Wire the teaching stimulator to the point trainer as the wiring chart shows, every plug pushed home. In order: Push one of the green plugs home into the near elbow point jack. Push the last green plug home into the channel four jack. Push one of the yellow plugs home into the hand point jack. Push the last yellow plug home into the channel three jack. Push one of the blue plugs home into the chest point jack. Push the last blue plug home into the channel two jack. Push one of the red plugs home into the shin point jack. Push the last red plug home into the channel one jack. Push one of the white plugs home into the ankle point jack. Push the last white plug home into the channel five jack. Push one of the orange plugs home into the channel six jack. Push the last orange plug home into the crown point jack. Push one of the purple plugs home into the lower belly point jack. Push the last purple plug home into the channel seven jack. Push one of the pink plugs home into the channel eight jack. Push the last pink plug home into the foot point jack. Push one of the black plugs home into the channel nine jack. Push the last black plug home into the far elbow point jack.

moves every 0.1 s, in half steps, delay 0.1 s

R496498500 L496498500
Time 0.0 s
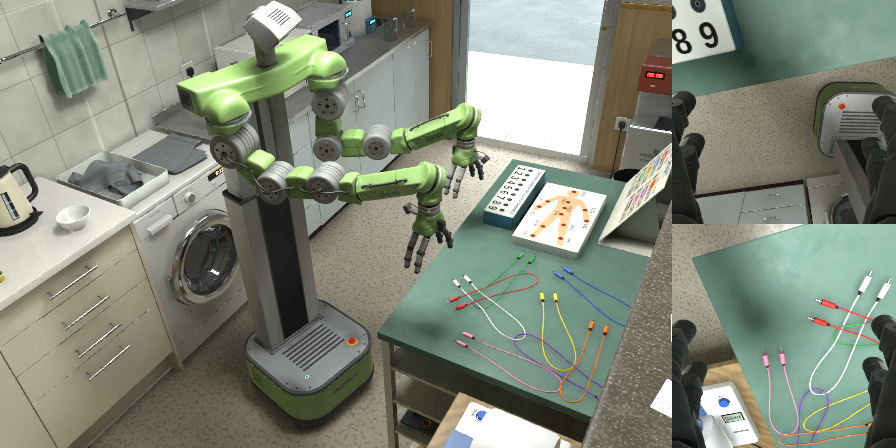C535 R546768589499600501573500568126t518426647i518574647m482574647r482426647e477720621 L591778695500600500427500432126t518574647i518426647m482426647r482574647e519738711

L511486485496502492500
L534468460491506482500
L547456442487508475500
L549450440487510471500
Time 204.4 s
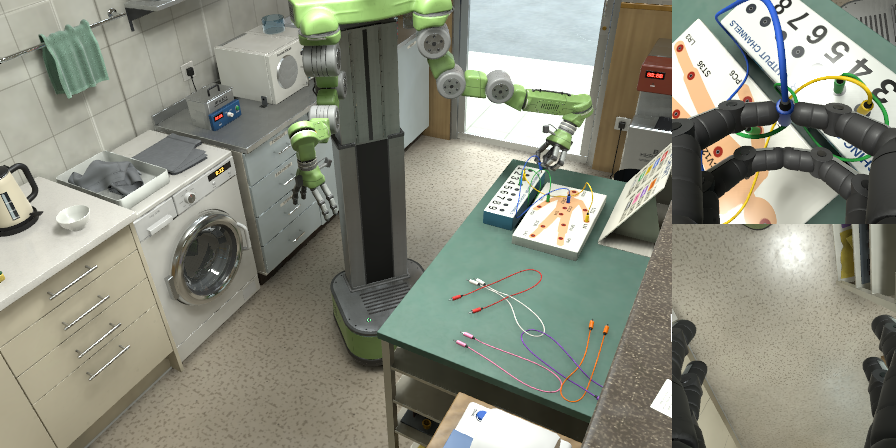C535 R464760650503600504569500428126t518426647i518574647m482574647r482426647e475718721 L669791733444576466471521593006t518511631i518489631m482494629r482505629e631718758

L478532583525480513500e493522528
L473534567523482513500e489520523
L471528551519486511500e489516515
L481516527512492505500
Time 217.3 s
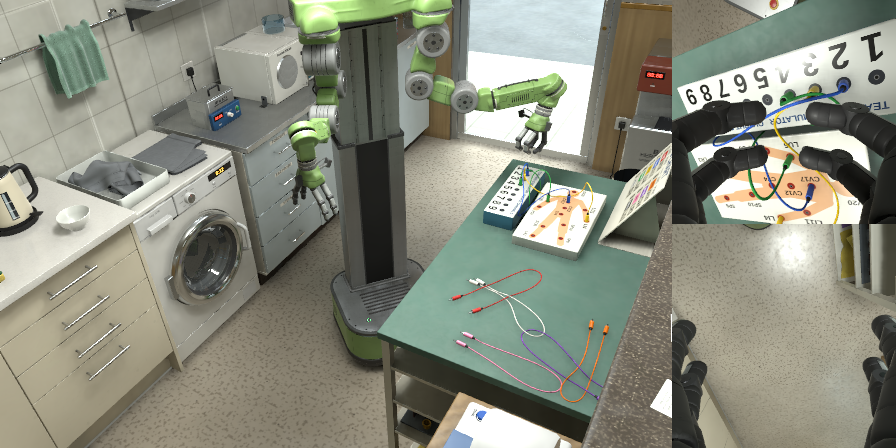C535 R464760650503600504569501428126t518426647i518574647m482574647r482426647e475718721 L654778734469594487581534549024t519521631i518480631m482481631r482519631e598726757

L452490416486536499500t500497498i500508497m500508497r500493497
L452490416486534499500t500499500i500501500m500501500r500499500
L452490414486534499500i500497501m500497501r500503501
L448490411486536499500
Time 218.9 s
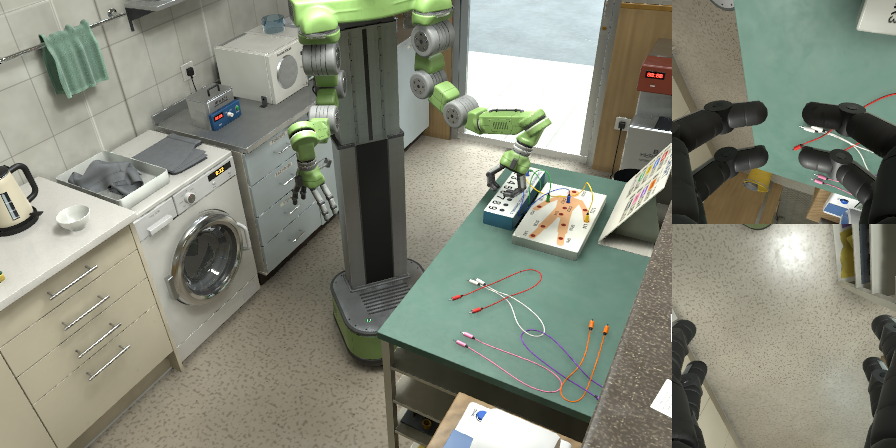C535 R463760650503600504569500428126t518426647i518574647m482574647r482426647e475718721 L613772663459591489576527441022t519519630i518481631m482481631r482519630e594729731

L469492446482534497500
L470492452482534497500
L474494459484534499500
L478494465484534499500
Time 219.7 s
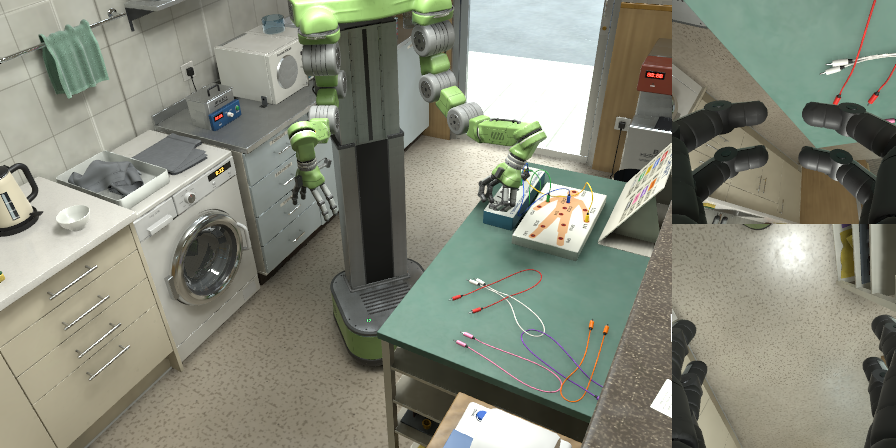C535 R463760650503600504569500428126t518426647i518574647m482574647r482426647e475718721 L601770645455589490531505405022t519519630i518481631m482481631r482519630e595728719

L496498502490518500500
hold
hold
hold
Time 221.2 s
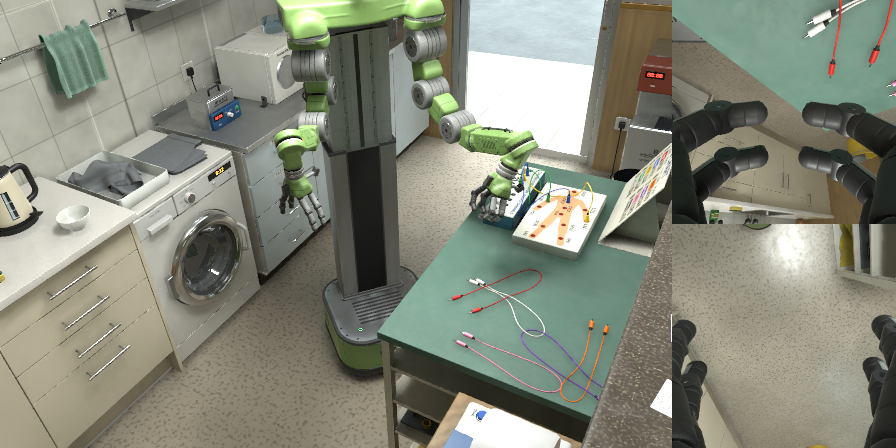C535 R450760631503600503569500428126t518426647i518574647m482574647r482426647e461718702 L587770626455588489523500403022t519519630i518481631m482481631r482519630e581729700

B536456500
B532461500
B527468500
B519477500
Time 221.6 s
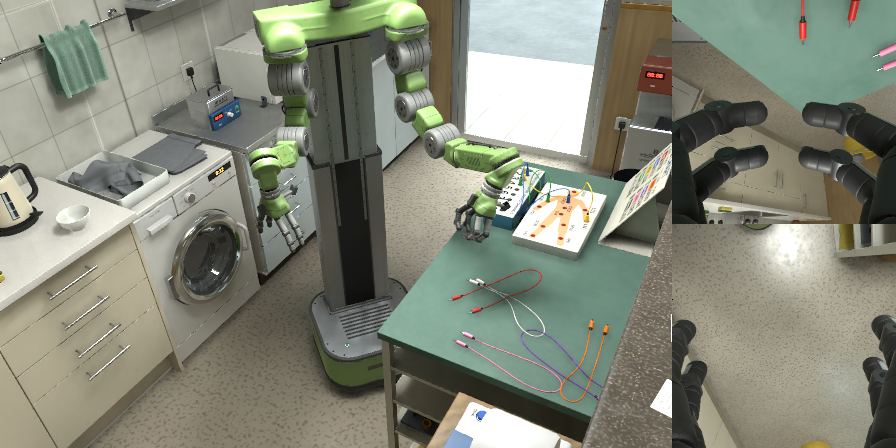C535 R436760612503600504569500428126t518426647i518574647m482574647r482426647e448718684 L573770607455589490523501403022t519519630i518481631m482481631r482519630e568729682

B510488500
hold
hold
hold
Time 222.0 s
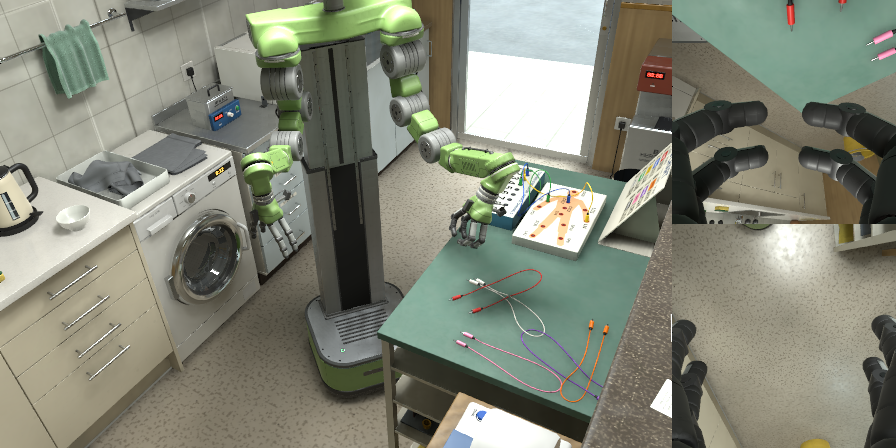C535 R434760609503600504569500428126t518426647i518574647m482574647r482426647e446718681 L572770604455588489523500403022t519519630i518481631m482481631r482519630e566729679

hold
hold
hold
hold
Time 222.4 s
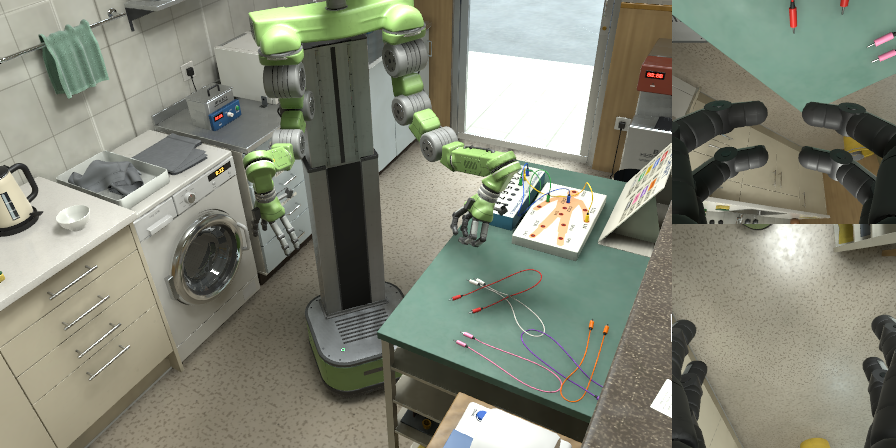C535 R434760609503600504569501428126t518426647i518574647m482574647r482426647e446718680 L572770604454588490523501403022t519519630i518481631m482481631r482519630e566729679

hold
hold
hold
R500502502 L500502504
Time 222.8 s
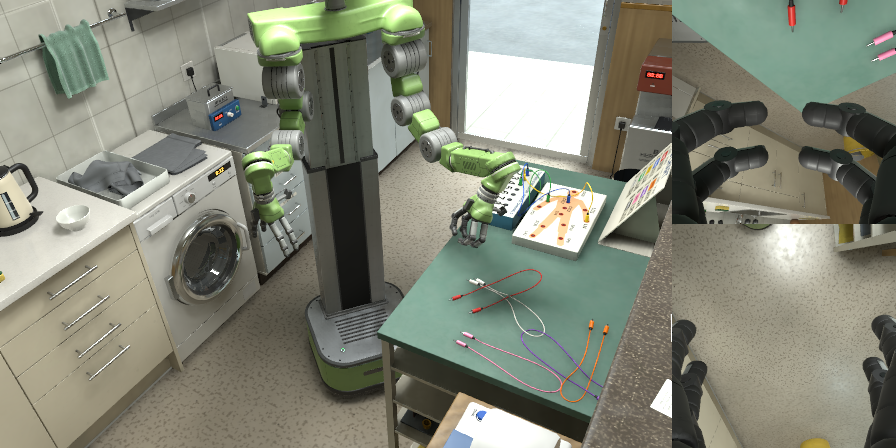C535 R434760610503600503569500428126t518426647i518574647m482574647r482426647e446718681 L572770604455588489523500403022t519519630i518481631m482481631r482519630e566729679

R500512500e500512496 L500512500e500512496
R500524500e500524498 L498524498e502524496
R498536502e500536498 L498534500e500534498
R498544502e500544498 L500544502e500542500
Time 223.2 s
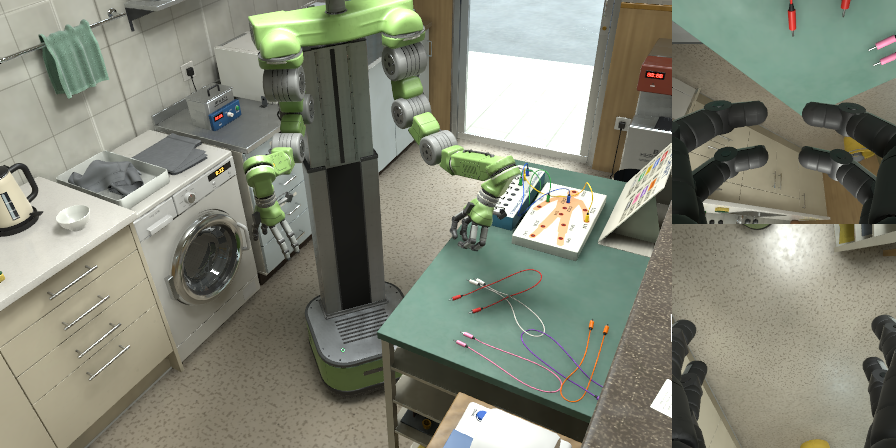C535 R434766609503600504569501428126t518426647i518574647m482574647r482426647e446723681 L572776604455588490523501403022t519519630i518481631m482481631r482519630e566733679

R500550502e500550498 L500550504e500548500
R500548504e500548498 L500548504e500546500
R500542504e500544498 L500542502e500542498
R500540502e500542498 L500538502e500542498
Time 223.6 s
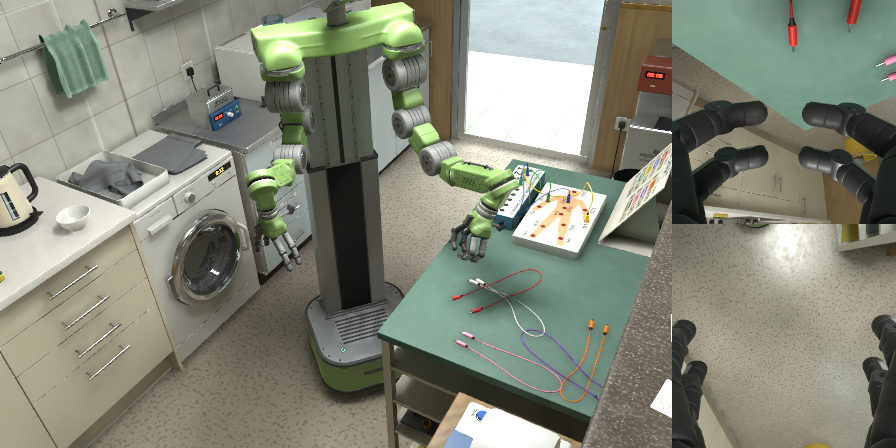C535 R434776609503600504569500428126t518426647i518574647m482574647r482426647e446734681 L572786604455588489523500403022t519519630i518481631m482481631r482519630e566744679

R500542502e500542498 L500540502e500542498
R500542502e500542498 L500542502e500542498
R500540502e500542498 L500540502e500542498
R500538502e500542498 L500538502e500540498
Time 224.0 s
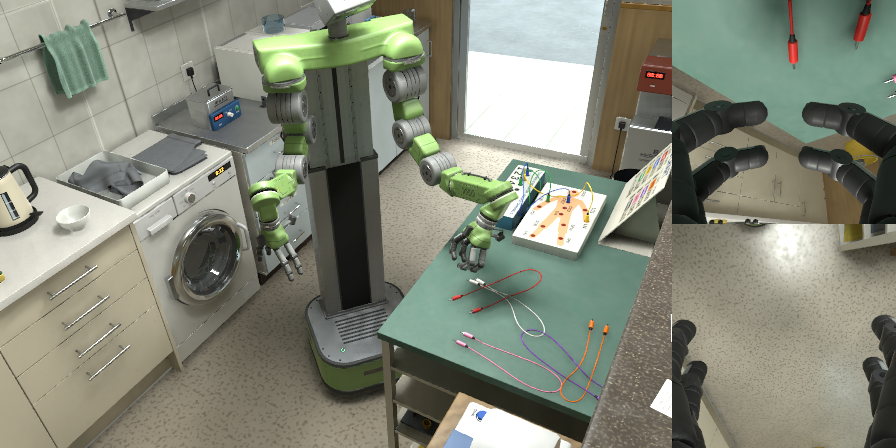C535 R434785609503600504569500428126t518426647i518574647m482574647r482426647e446743681 L572795604455588490523501403022t519519630i518481631m482481631r482519630e566753679

R500538502e500540498 L500538502e500540498
R498540502e500540498 L498538502e500540498
R498538502e500540498 L498536502e500540498
R500534502e500538498 L500534502e500538498
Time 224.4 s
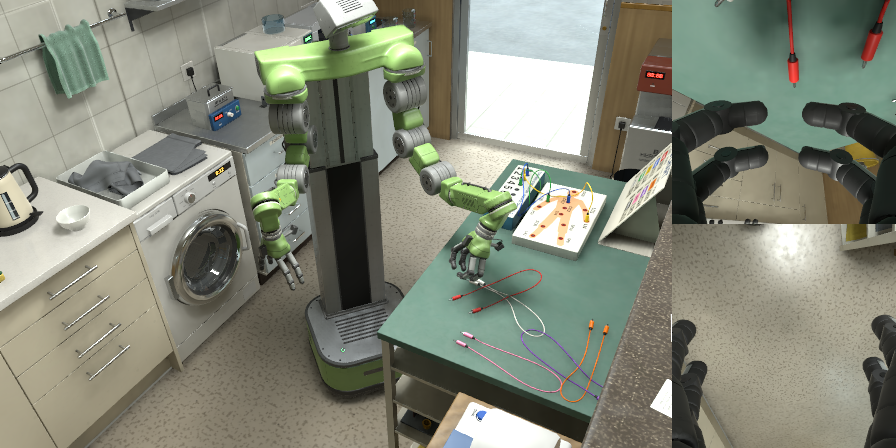C535 R434794609503600504569500428126t518426647i518574647m482574647r482426647e446752681 L572804604455588489523500403022t519519630i518481631m482481631r482519630e566762679

R500526502e500530498 L500526502e502534496
R500514502e500516498 L500512502
R500502502
hold
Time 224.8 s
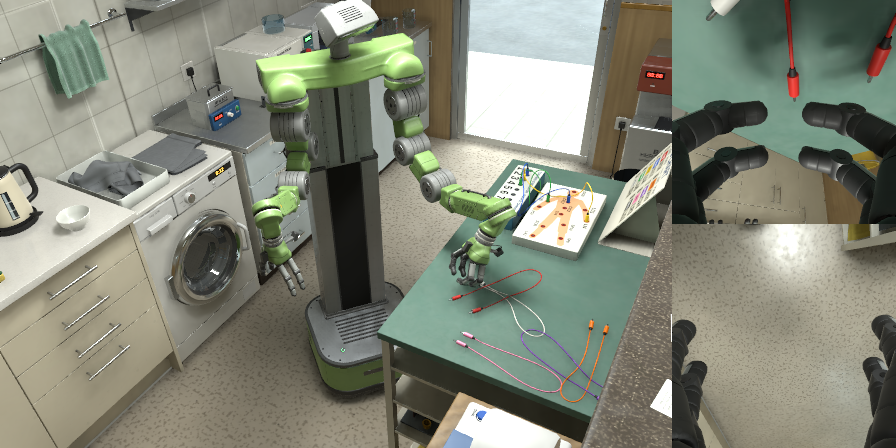C535 R434798609503600504569500428126t518426647i518574647m482574647r482426647e446756681 L572807604455588489523500403022t519519630i518481631m482481631r482519630e566767678

hold
hold
L490516496498496508500
L481534489493492518500
L481538489491492520500
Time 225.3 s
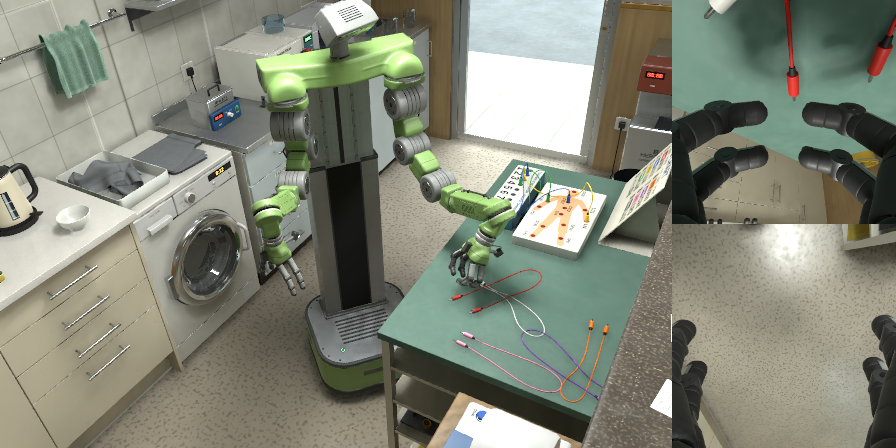C535 R434798609503600504569500428126t518426647i518574647m482574647r482426647e446756680 L570810603451586488525500403022t519519630i518481631m482481631r482519630e566769679

L484534491491492520500
L488532493493492520500
L492530496493492520500
L496528498493492520500
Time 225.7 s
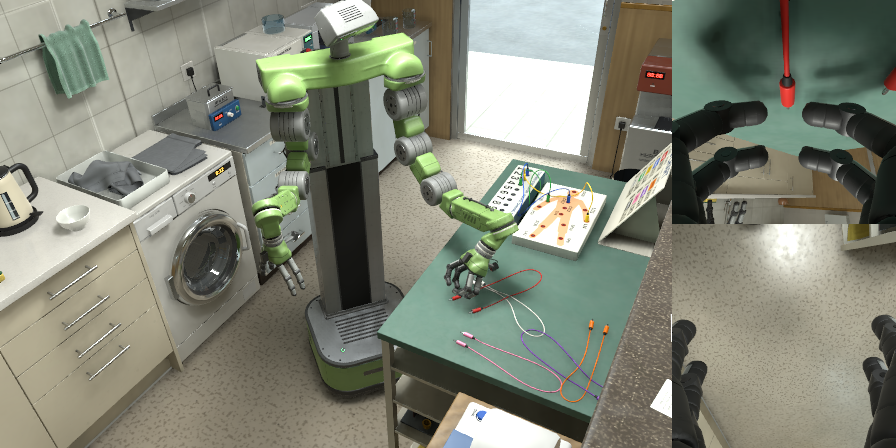C535 R434798609503600504569500428126t518426647i518574647m482574647r482426647e446756681 L566818600438576479531500405022t519519630i518481631m482481631r482519630e567772681

L498524500493492518500
L498512500496494510500
hold
L498504504500500500500
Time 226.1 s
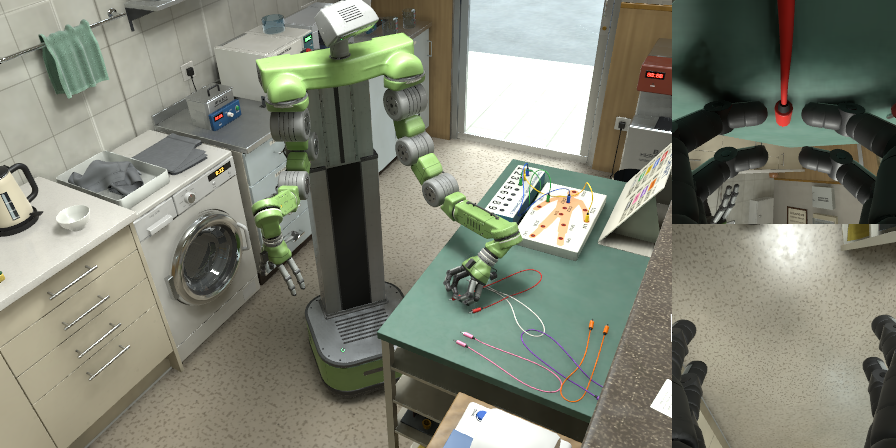C535 R434798609503600503569500428126t518426647i518574647m482574647r482426647e446756680 L566821600433570474535500406022t519519630i518481630m482481631r482519630e568773682

hold
Lt500497501i500502501m500503500r500497500
Lt500495501i500504501m500505500r500495500
Lm500505500
Lt500497500i500505500m500505500r500495500
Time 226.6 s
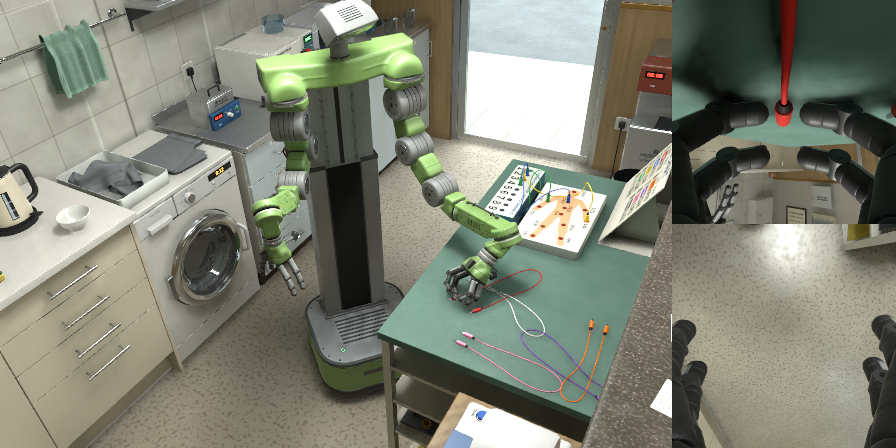C535 R434798609503600504569500428126t518426647i518574647m482574647r482426647e446756680 L566821600433570474535499406016t519515630i518483630m482484631r482516630e568773682

Lt500497500i500505500m500505500r500495500
Li500505500m500505500r500495500
Lt500497501i500504501m500505500r500495500
Lt500502501i500499501m500505500r500495500
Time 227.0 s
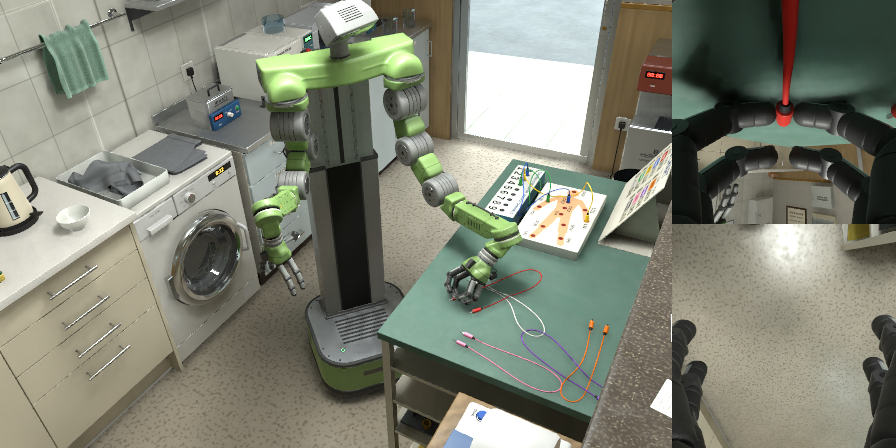C535 R434798609503600504569500428126t518426647i518574647m482574647r482426647e446756680 L566821600433570474535499406009t519513630i518488630m482490631r482511631e568773682

Li500499500m500505500r500495500
Lt500500499i500501499m500501499r500499499
Lt500495498i500507497m500505496r500495496
Lt500492496i500512494m500510492r500490492
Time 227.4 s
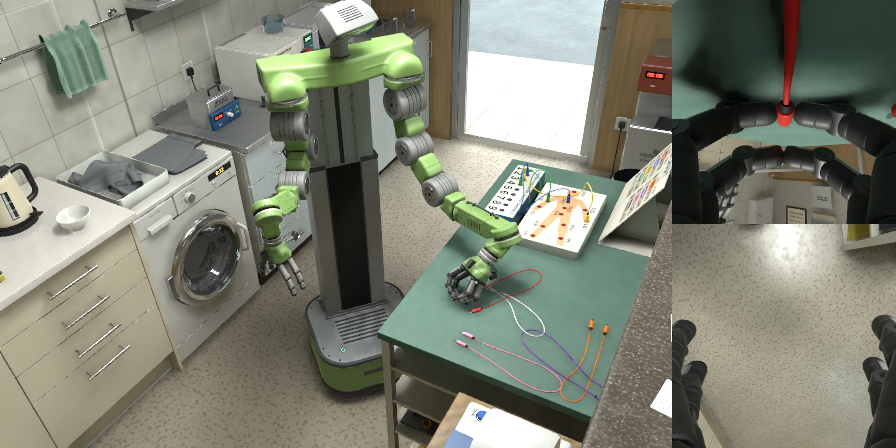C535 R434798609503600504569500428126t518426647i518574647m482574647r482426647e446756680 L566821600433570474535499406008t519513630i518488630m482493630r482507630e568774682

L500502504t500490495i500515492m500513491r500487491
L500494504
L498486504t500490495i500515492m500513492r500487492
L498476502t500492496i500513493m500510494r500490495
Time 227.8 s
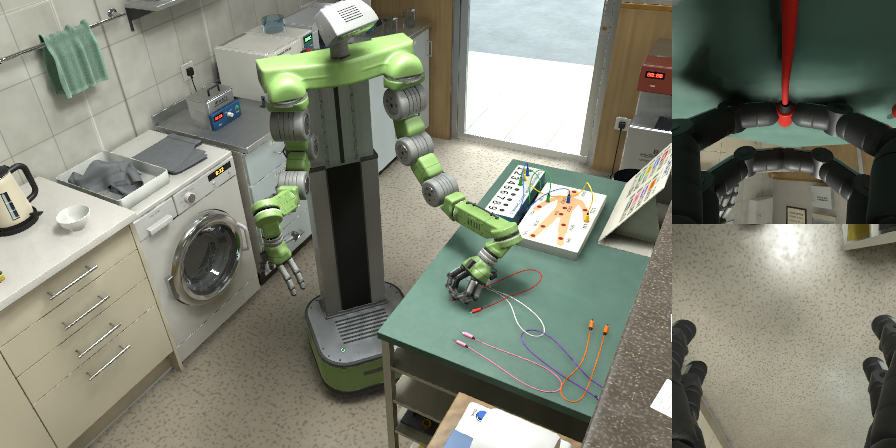C535 R434798609503600504569500428126t518426647i518574647m482574647r482426647e446756680 L566820600433570475535500406006t519511630i518489630m482495629r482505628e568773682

L500468502t500495498i500509496m500506498r500494498
L500458502t500496498i500508496m500505498r500496498
L498454502
L498468502
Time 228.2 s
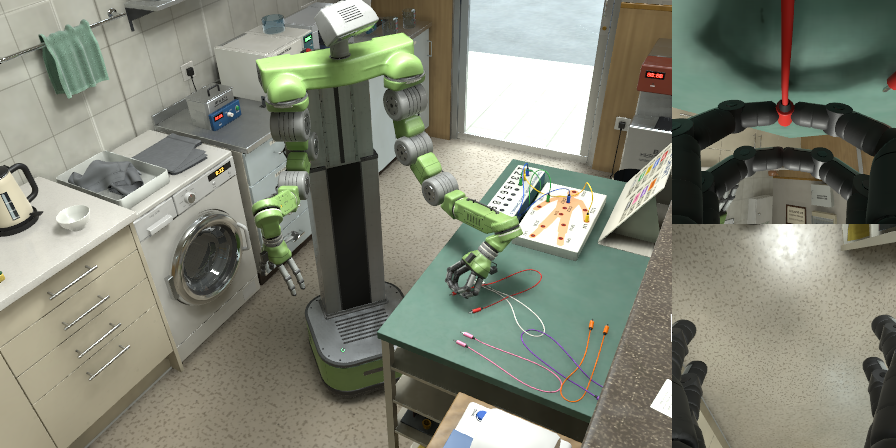C535 R434798609503600504569500428126t518426647i518574647m482574647r482426647e446756681 L566812600433570474535499406006t519511630i518489631m482494630r482506629e568772682

hold
hold
hold
hold
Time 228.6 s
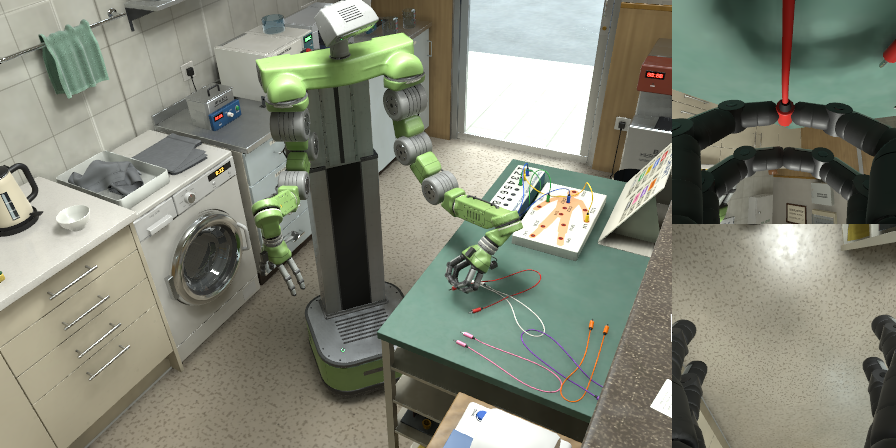C535 R434798609503600504569500428126t518426647i518574647m482574647r482426647e446756680 L566810600433570475535500406006t519511630i518489631m482494630r482506629e568771682

hold
L508492508510500491500
L519486517521498479500
L533482528523496473500r500494497
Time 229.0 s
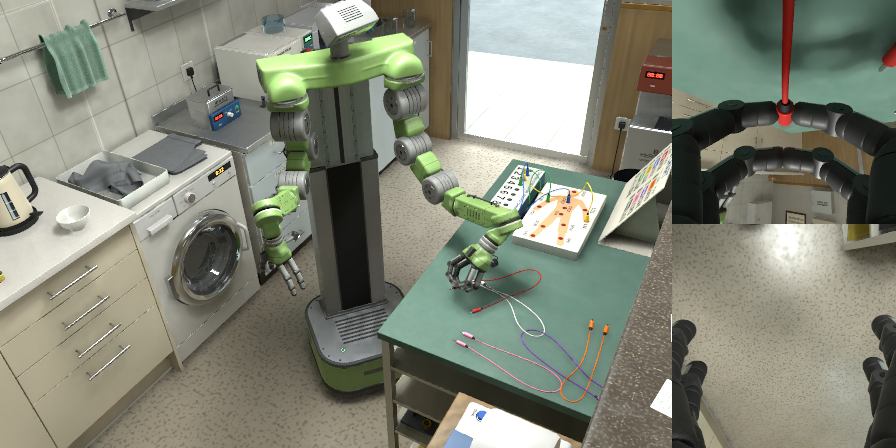C535 R434798609503600504569500428126t518426647i518574647m482574647r482426647e446756681 L568809602439576480536504407006t519511630i518489631m482494630r482506629e568769681

L544482538525496473500t500494497i500510495m500507496r500493496
L558482549525496471500t500493496i500511493m500509494r500491495
L569484560525496471500t500492495i500513492m500510493r500490494
L577484566523496471500t500491495i500514491m500512492r500489493
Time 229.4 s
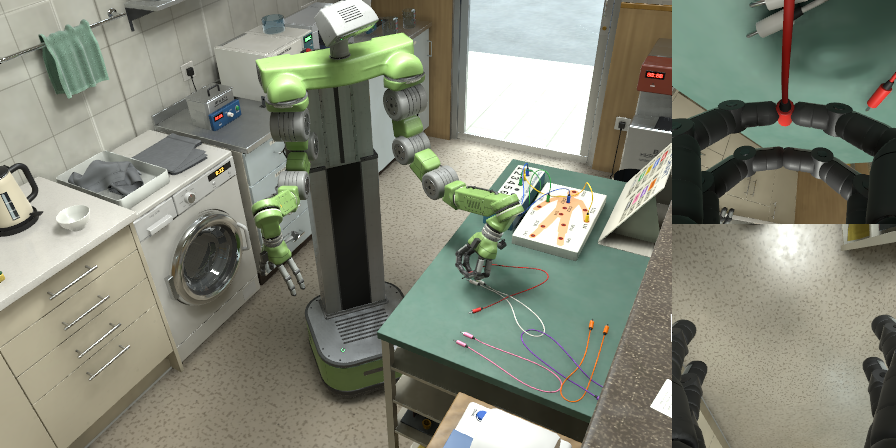C535 R434798609503600504569500428126t518426647i518574647m482574647r482426647e446756680 L581806612457590493541513410006t519511630i518489631m482494629r482505629e568764681

L579484568523496471500t500490494i500516490m500513491r500488492
L581484570521496473500
L581486570519496475500t500491494m500513492
L581488570519496475500
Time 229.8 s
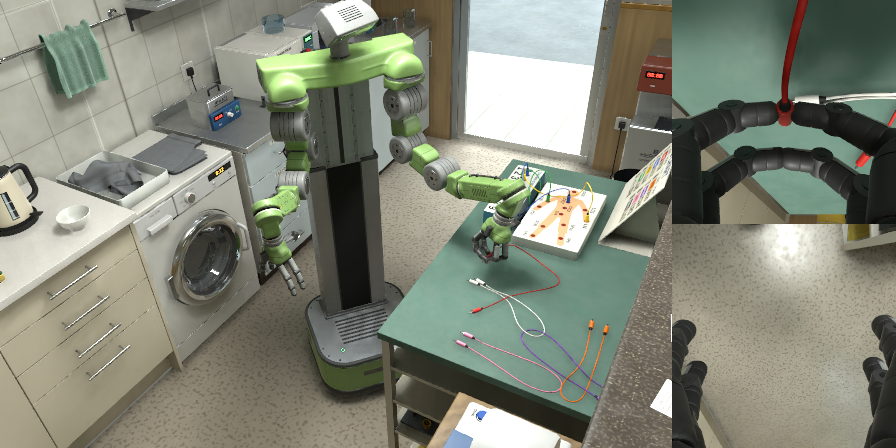C535 R434798609503600504569500428126t518426647i518574647m482574647r482426647e446756680 L602803629478597507548517414006t519511630i518489630m482495629r482505629e570757685

L581488570517496475500
L581490570517496475500
L583492570517496473500
L581494572517496473500
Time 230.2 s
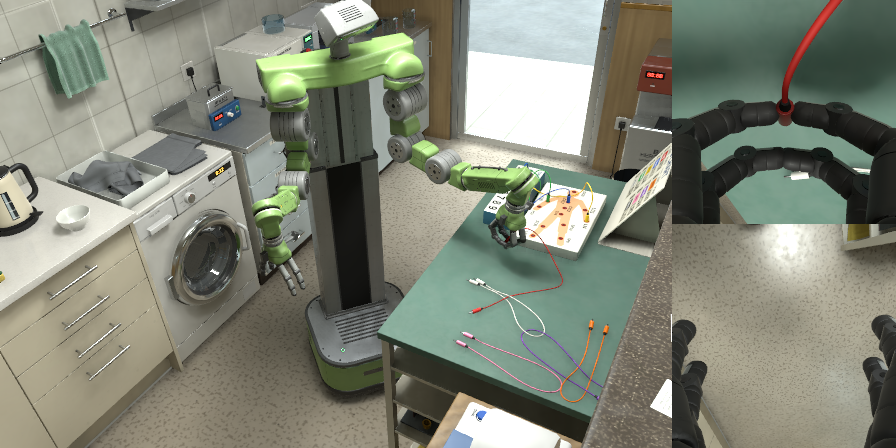C535 R434798609503600504569500428126t518426647i518574647m482574647r482426647e446756680 L620801644496598519555518418006t519511630i518489630m482495629r482505629e572755689

L581494572515496473500
L583494570515496471500
L581496570516496469500
L579498568516496467500
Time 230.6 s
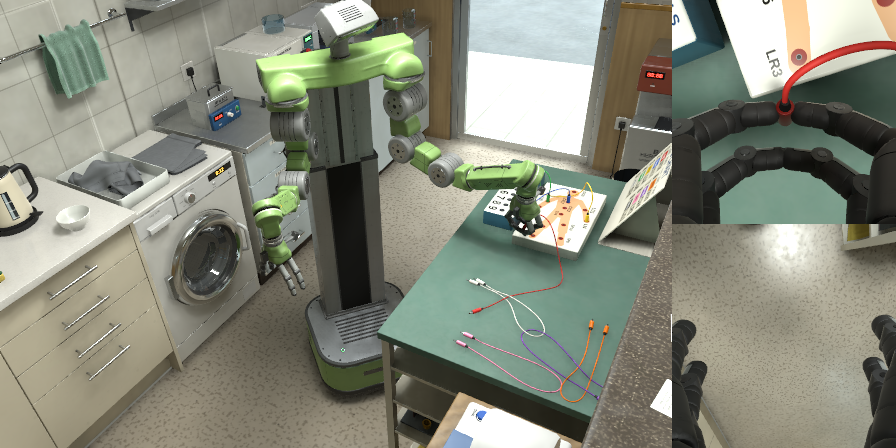C535 R434798609503600504569500428126t518426647i518574647m482574647r482426647e446756680 L637800658513595528560515422006t519511630i518489630m482495629r482505629e575763691

L575502564518496465500
L565504557516494463500
L556508549514496463500
L542514536514496463500
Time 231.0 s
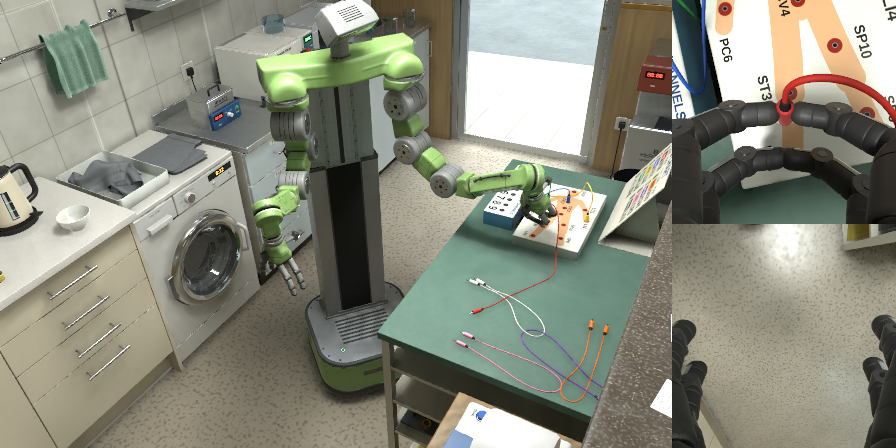C535 R435798609503600504569500428126t518426647i518574647m482574647r482426647e446756680 L652801670535585539566507426006t519511630i518489630m482495629r482505629e576774693

L529516525514498465500t500489493i500516490r500487492
L513510513509500478500
Le483474511
Lt499491495i500514492m500512493r500489494
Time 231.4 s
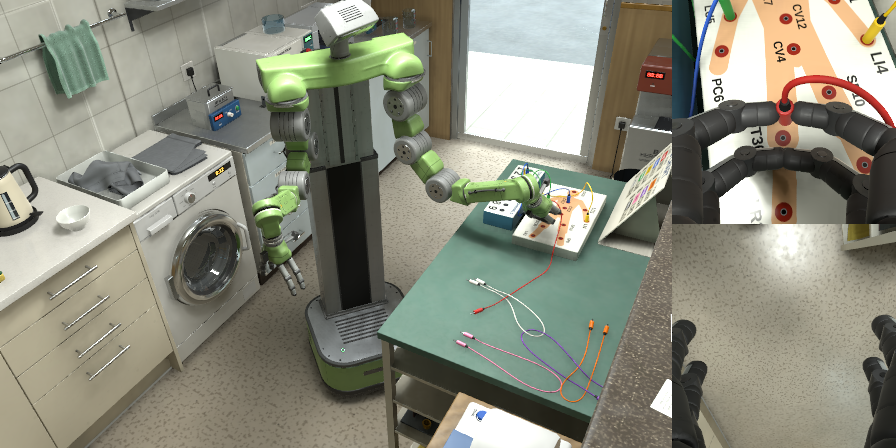C535 R434798609503600504569500428126t518426647i518574647m482574647r482426647e446756680 L657803673547576545568501427006t519511630i518489630m482495629r482505629e573778695

Lt499494497i500510495m500507496r500493497e490470507
L500500502500500498500t500495497i500508496m500506497r500494498
Li500509496
L496500502i500508496m500506497r500495497
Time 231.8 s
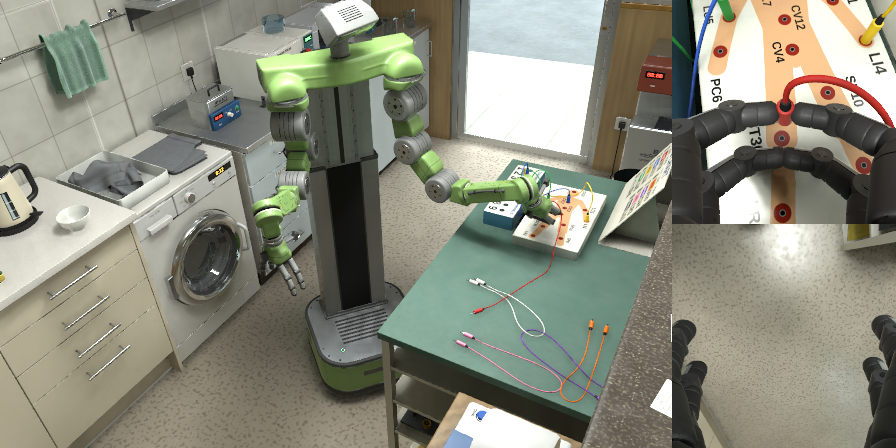C535 R435798609503600504569500428126t518426647i518574647m482574647r482426647e446756680 L657804673548575545568500427006t519511631i518489631m482494630r482506630e572778695

L492510500t500496498i500507497m500505498r500496498
L490520496i500506497m500504498
L490526496498500498500r500497499
L492524498t500497499i500505498m500503499
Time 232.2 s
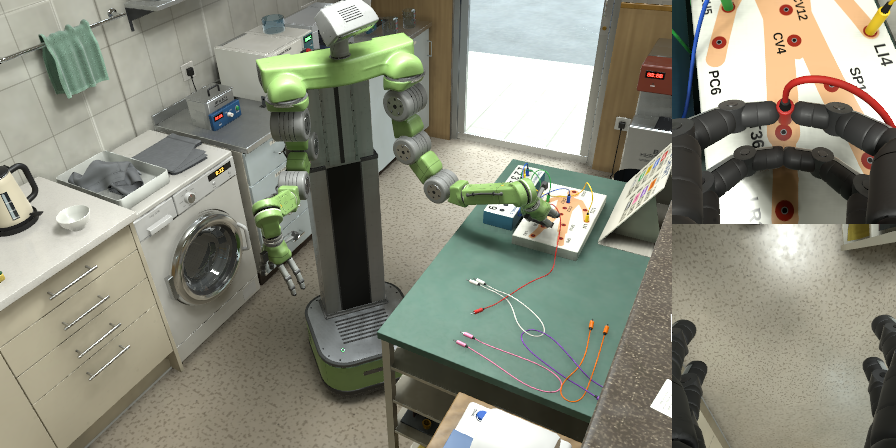C535 R435798609503600504569500428126t518426647i518574647m482574647r482426647e446756680 L655808672548575545568500427006t519512631i518489631m482494630r482506630e571779696

L496512500r500497499
L498502502
Lm500503498
hold
